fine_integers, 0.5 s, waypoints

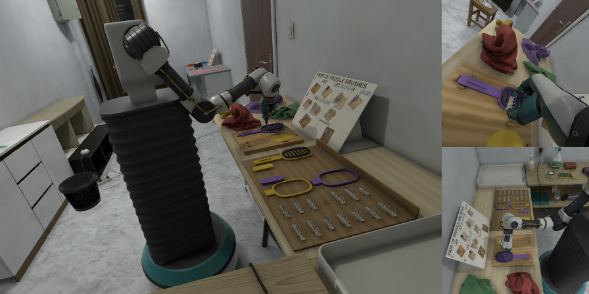R 513 -116 97, 0 0 -100, 36 93 0, 17, tips 15 25 124, 15 69 126, 7 45 62, -10 43 56, -22 42 51. Base. Camera -71 -1140 525, 28 86 -42, 92 -36 -14
51292,-11564,9735,5826,30849,-26,1689,1523,2505,12431,1546,6870,12554,650,4518,6219,-1017,4258,5573,-2200,4171,5059,0,0,0

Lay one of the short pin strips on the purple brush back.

51937,-8494,7177,3154,31265,-25,151,1626,3948,12106,1702,5459,12141,654,4442,6297,-1066,4212,5621,-2161,4171,5059,-6,-13,1
